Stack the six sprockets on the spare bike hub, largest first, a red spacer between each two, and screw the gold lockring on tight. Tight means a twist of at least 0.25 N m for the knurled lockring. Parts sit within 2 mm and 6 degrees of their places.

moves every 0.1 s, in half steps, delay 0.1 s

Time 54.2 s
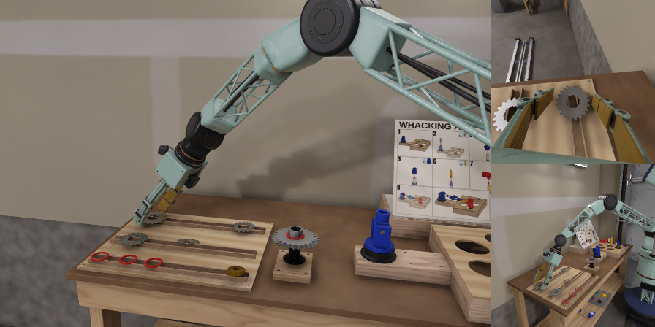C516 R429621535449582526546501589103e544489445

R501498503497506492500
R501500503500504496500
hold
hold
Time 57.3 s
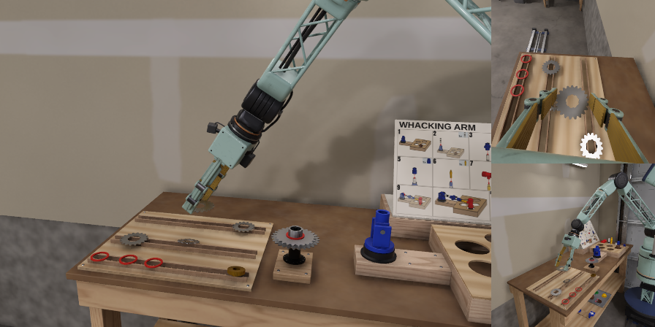C516 R473600508448584519532498595085e574445429

R586482442495486496500
R588484442494486498500
R587484444494486498500
R585486444494486498500
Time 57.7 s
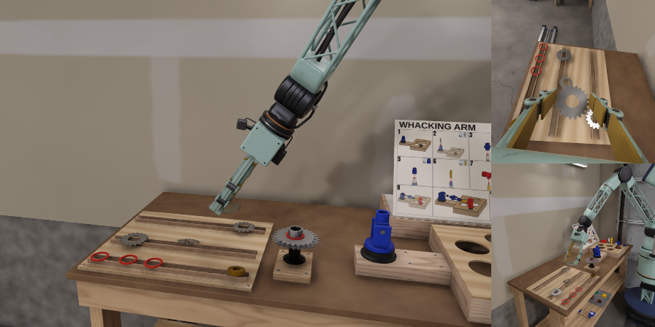C516 R492596496447584514524499597085e586434424

R588488442497486497500
R586488442497488497500
R586490442497488497500
R586494442495486496500
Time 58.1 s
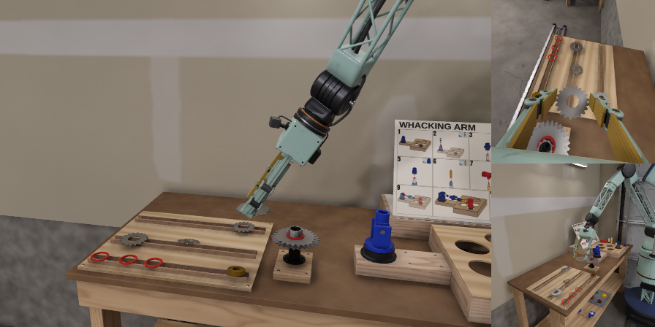C516 R511592484446584510516498599085e598425418

R582502447494486498500
R572508454494486498500
R554520463496488499500
R538528474497492497500
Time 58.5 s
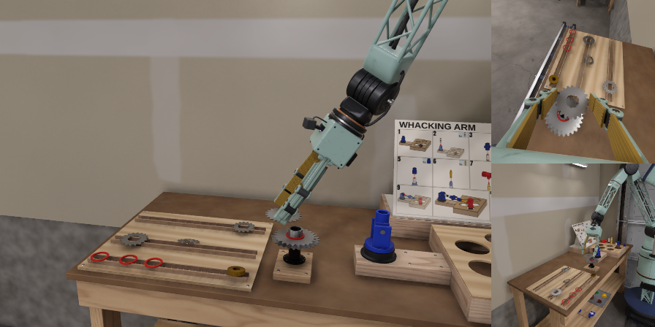C516 R528593473446584505507499600085e606422416

R519530486
R507524494
R501516498
R500508500
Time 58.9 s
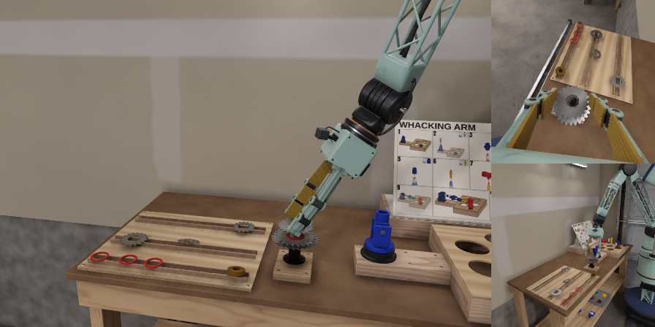C516 R532598470447585502504500600085e606424419

hold
R499502502
hold
R498504499
R498504499
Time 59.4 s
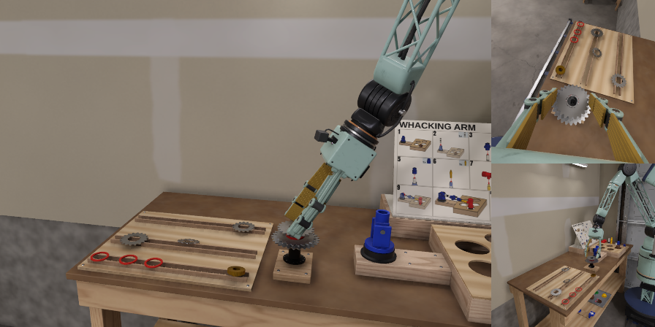C516 R531599471447585502504500600085e605424420

R500502500
hold
hold
hold
